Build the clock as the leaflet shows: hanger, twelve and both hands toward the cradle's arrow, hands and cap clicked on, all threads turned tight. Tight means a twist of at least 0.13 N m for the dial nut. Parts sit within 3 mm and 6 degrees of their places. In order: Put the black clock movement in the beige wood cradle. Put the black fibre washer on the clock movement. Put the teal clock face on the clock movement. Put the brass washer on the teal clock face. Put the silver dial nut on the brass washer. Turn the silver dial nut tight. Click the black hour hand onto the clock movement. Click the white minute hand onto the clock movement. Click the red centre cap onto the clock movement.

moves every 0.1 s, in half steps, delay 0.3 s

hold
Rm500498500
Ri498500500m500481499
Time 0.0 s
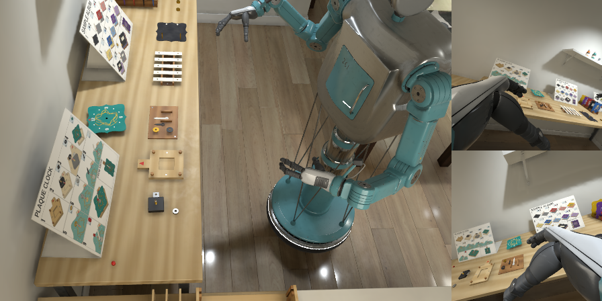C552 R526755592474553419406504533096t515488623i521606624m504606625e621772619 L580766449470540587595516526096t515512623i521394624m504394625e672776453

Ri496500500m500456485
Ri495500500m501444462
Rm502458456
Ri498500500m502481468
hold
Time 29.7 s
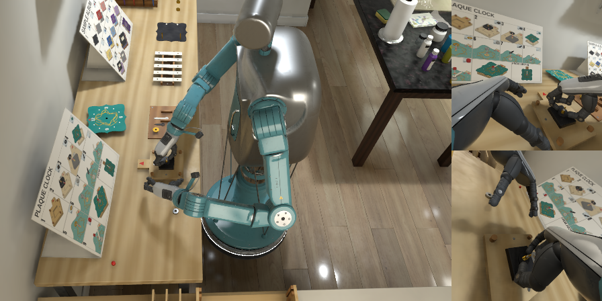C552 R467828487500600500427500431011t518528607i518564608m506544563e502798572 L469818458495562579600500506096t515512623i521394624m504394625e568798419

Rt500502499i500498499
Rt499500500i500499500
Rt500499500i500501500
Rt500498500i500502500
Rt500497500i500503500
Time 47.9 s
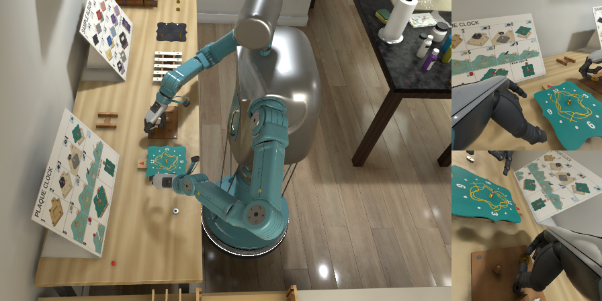C552 R454830527500600500427500432010t518528607i518563609m506544574e505796606 L470817459497584554600500505050t515501625i515406626m506466576e545751387

Rm500500497
R500500500m500500497
R500498500
R500490498m500500497
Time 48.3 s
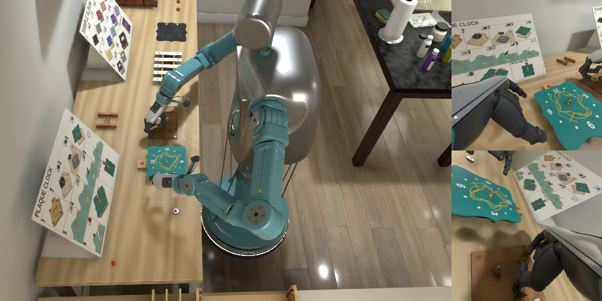C552 R453830527500600500427500432009t517529607i518563608m506544570e505796606 L470817459497584554600500505050t515501625i515406626m506466576e545751387

R503468486e482490491
R510450469
R521458437m500501498
R533476407502500499500
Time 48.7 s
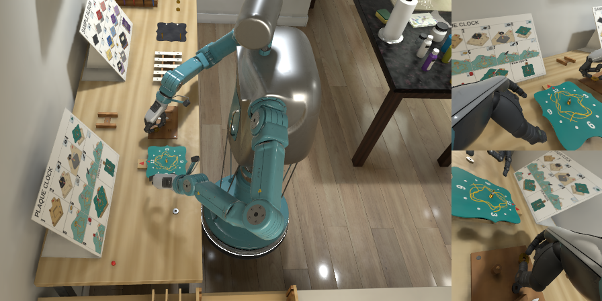C552 R454828526500600500427500432009t517529607i518562608m506544566e504795606 L470817459497584554600500505050t515501625i515406626m506466576e545751387

R537484390
R538484388
R540484388
R538490396
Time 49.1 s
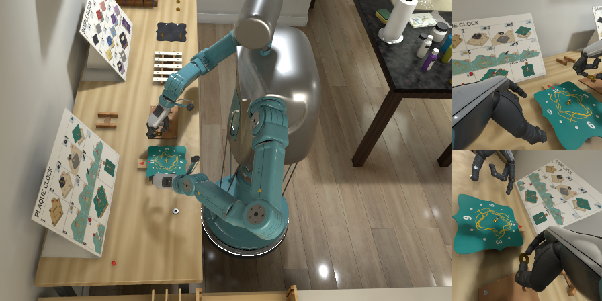C552 R459821511501600501427501432009t517529607i518562608m506545564e499795596 L470817459497584554600500506050t515501625i515406626m506466576e545751387

R525506430
R512520468
R504518491
hold
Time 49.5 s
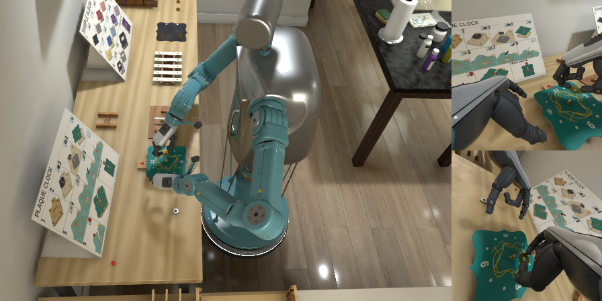C552 R467818488501600501427501432010t517529607i518562608m506545564e498795573 L470817459497584554600500505050t515501625i515406626m506466576e545751387

hold
hold
hold
R498502501
R497504503
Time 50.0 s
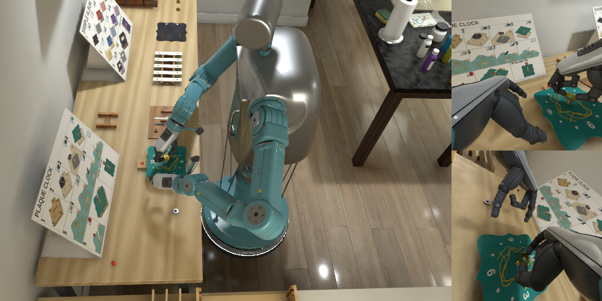C552 R468821486500600501427501432010t517529607i518562608m506545564e499796570 L470817459497584554600500505050t515501625i515406626m506466576e545751387

R499506504
R500508500
R500512500
R500512500
R500508500
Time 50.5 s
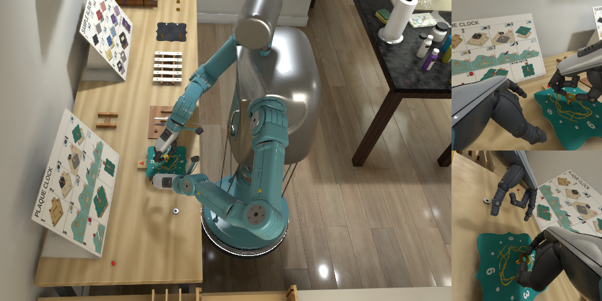C552 R468822486500600501427501432010t517529607i518562608m506545564e499796571 L470817459497584554600500505050t515501625i515406626m506466576e545751387

R500506500
R500506500
R500506502
R500506500
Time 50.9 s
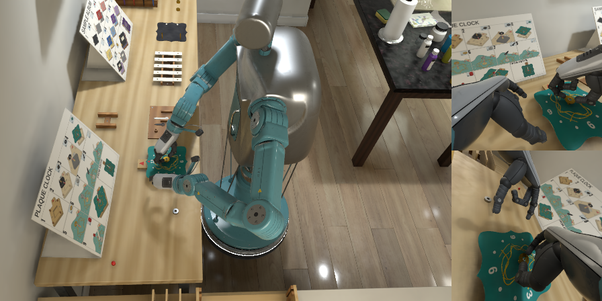C552 R468824486500600501427501432010t517529607i518562608m506545564e500797571 L470817459497584554600500505050t515501625i515406626m506466576e545751387

R500506500
R500506500
R500508500
R500508500
